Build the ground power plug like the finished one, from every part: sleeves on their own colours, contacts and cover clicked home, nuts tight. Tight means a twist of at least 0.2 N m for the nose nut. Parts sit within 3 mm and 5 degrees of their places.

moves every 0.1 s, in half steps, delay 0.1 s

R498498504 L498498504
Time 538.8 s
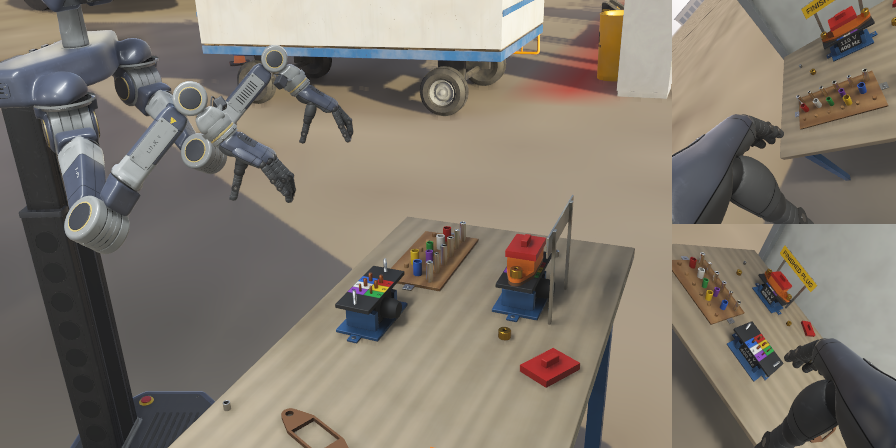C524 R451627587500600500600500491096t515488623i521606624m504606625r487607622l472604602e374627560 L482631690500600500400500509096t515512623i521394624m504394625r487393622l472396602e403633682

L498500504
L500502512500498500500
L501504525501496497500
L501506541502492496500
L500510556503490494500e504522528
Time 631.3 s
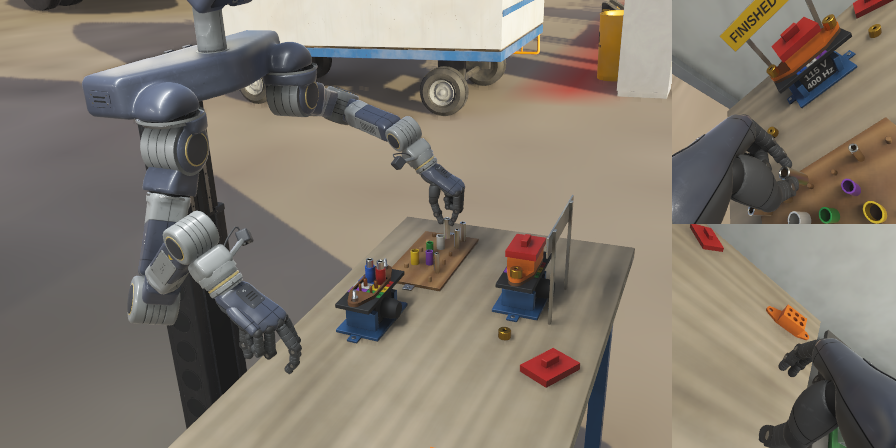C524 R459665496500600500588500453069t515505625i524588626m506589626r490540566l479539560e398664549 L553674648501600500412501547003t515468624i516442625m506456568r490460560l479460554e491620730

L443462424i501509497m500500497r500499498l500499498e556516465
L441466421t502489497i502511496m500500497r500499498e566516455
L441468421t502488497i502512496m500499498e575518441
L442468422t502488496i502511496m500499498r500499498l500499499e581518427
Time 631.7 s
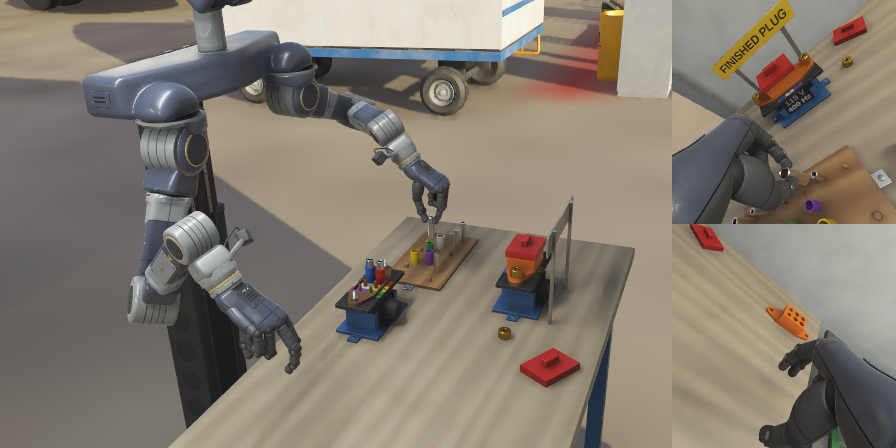C524 R459665496500600500588500453069t515505625i524588626m506589626r490540566l479539560e398665549 L541666631501600500411501547003t515468624i516443625m506456564r490458557l479459552e502624723

L442468422e585516413
L442468422r499499499e582512396
L442468422e575508382
L441468421e568502370
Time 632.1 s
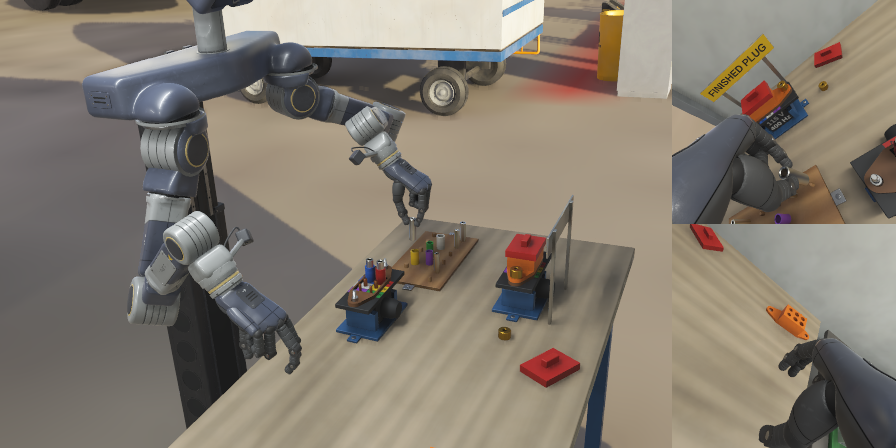C524 R460665496500600500588500453069t515505625i524588626m506589626r490540566l479539560e398665549 L529659614501600500411501546003t515467624i516443626m506455563r490458556l478458551e520627704

L441468421e557496362
L440468423e547474361
L440474423e541442366
L444484426e533422380
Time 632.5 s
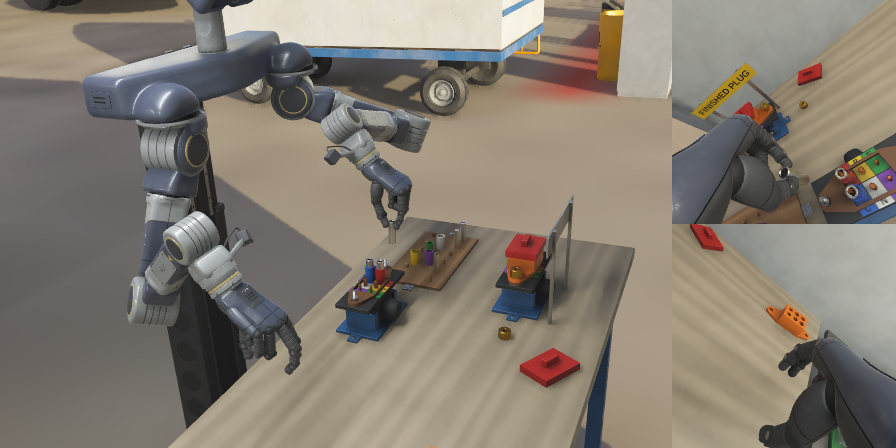C524 R459665496500600500588500453069t515505625i524588626m506589626r490540566l479539560e398665549 L516652596501600500411501546003t515467624i516443626m506455563r490457556l478458551e533625675

L454514441e513446411
L466542459e498492446
L483556482e491518480
L495554496e491524500
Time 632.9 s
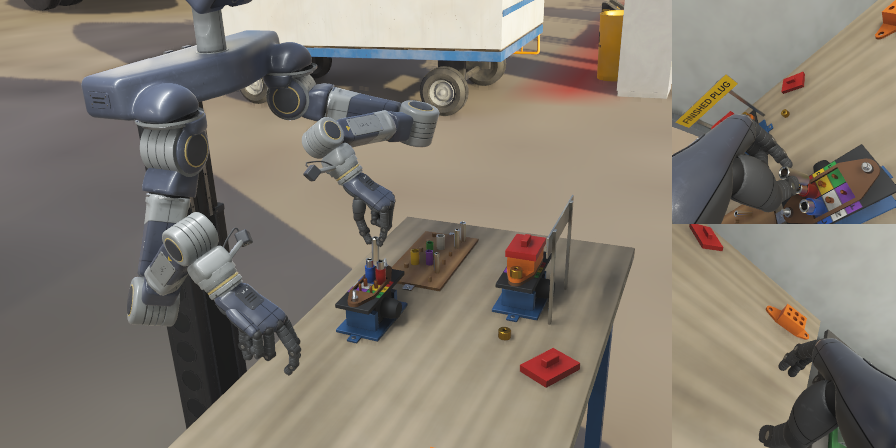C524 R459665496500600500588500453069t515505625i524588626m506589626r490540566l479539560e398665549 L507658584501600500412501547003t515467624i516443626m506455563r490457556l478458551e537615654

L499540503e496518509
L500526504t502490497i501509497e499510510
L499512503t502491498i501508498
Lt501495499i500504499m500500501
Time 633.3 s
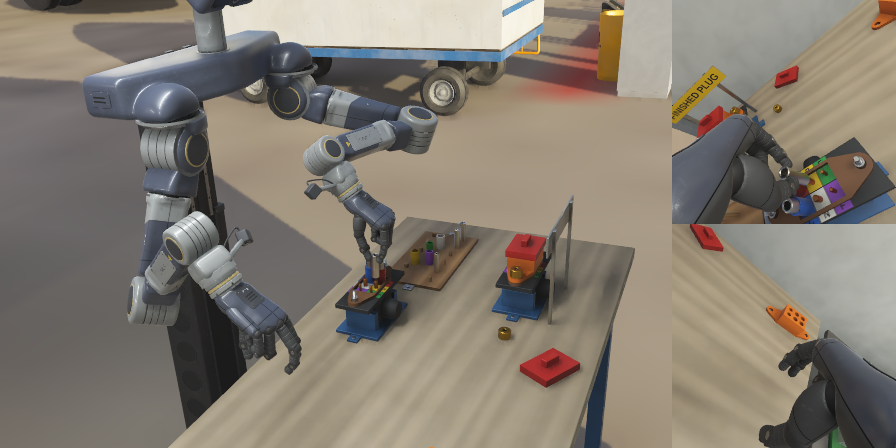C524 R459665496500600500588500453069t515505625i524588626m506589626r490540566l479539560e398665549 L507666584501600500412501547003t516467624i516443626m506455563r490457556l478458551e536619655

Li501505498m500501502r500500502l501501501
Li501506498m500501503l501501502
Lr500501502
L499500503
